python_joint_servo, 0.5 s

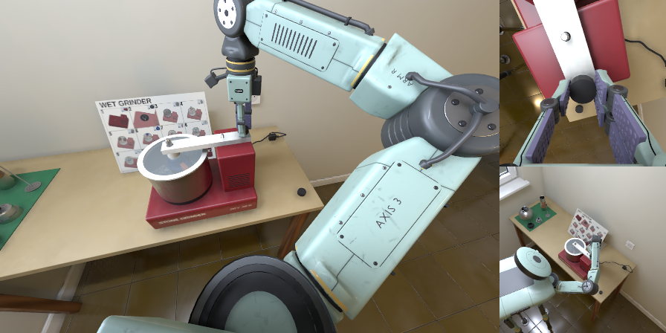R joints 48 119 -69 102 124 -102 150, 641 88 1072, 0 0 -100, 100 4 0, 29. Torso joints 618. Base. Head 8 47. Camera 234 11 1347, 68 9 -73, 14 -99 0
arm.servo_j([0.845, 2.081, -1.200, 1.776, 2.161, -1.780, 2.623])
arm.gripper.move(0.029)
torso.move(0.618)
base.move(0.000, 0.000, 0.000)
head.move(0.139, 0.821)

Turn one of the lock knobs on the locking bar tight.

arm.servo_j([0.831, 2.054, -1.185, 1.774, 2.139, -1.803, 2.516])
arm.gripper.move(0.041)
head.move(0.140, 0.820)
